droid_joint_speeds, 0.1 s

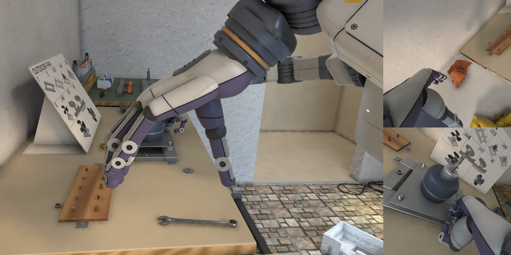R joints 51 72 -60 89 65 -49 25, 581 -473 31, -3 0 -100, 100 -7 -3, 7, tips 20 31 106, 18 64 108, 6 43 74, -10 40 66, -22 39 59. L joints 72 64 -47 112 68 -89 37, 543 315 258, 0 0 -100, -100 4 0, 96, tips 15 12 123, 21 -106 124, 4 -106 125, -13 -107 122, -28 -104 102. Torso joints 661. Base. Camera 534 639 414, -2 -95 -31, -100 0 6

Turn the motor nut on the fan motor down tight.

[-0.02, 0.00, 0.04, -0.12, 0.09, 0.05, -0.15, 0.93, 0.000, 0.000, 0.000, 0.000, 0.000, 0.000, 0.000, 0.000, 0.000, 0.000, 0.000, 0.000, 0.000, 0.000, 0.000, 0.01, 0.02, 0.01, 0.07, 0.01, -0.03, 0.04, 0.00, 0.000, 0.000, 0.000, 0.000, 0.000, 0.000, 0.000, 0.000, 0.000, 0.000, 0.000, 0.000, 0.000, 0.000, 0.000, 0.000, 0.000, 0.000, 0.00]
